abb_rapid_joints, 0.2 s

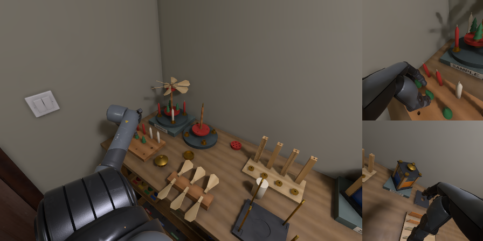R joints 64 93 -49 109 -98 67 -142, 549 -256 1149, 0 0 -100, 100 0 0, 96, tips 17 -13 122, 29 106 123, 6 107 125, -18 107 121. L joints -10 33 49 88 19 -70 43, 299 774 904, 25 -8 -96, -13 -99 5, 14, tips 17 -25 124, 25 -67 125, 6 -44 75, -13 -40 67. Torso joints 700. Base. Head 54 36. Camera 101 71 1471, 48 65 -59, 81 -59 0
T_ROB_R: MoveAbsJ [64.3,92.9,-49.1,109.4,-97.6,67.3,-142.4], vmax, fine, tool0;
T_ROB_R: g_MoveTo 96.0;
T_ROB_R: Set_thumb [16.8,-12.7,121.9];
T_ROB_R: Set_index [29.1,106.0,123.5];
T_ROB_R: Set_middle [5.6,107.0,124.6];
T_ROB_R: Set_ring [-18.0,106.8,121.1];
T_ROB_L: MoveAbsJ [-9.7,33.1,48.7,87.8,19.0,-70.2,43.0], vmax, fine, tool0;
T_ROB_L: g_MoveTo 14.1;
T_ROB_L: Set_thumb [17.1,-25.0,123.5];
T_ROB_L: Set_index [25.4,-67.4,125.0];
T_ROB_L: Set_middle [5.6,-43.8,74.6];
T_ROB_L: Set_ring [-13.1,-40.4,67.0];
Set_torso [700.3];
Set_base [0.0,0.0,0.0];
Set_head [53.9,36.0];

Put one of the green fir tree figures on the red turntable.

T_ROB_R: MoveAbsJ [64.3,93.0,-49.1,109.5,-97.6,67.3,-142.4], vmax, fine, tool0;
T_ROB_L: MoveAbsJ [-9.4,32.1,47.8,86.0,18.0,-67.7,43.1], vmax, fine, tool0;
T_ROB_L: Set_thumb [17.0,-25.1,123.5];
T_ROB_L: Set_index [25.3,-67.6,125.0];
T_ROB_L: Set_middle [5.6,-43.0,75.0];
T_ROB_L: Set_ring [-13.2,-39.7,66.5];
Set_head [53.8,36.0];
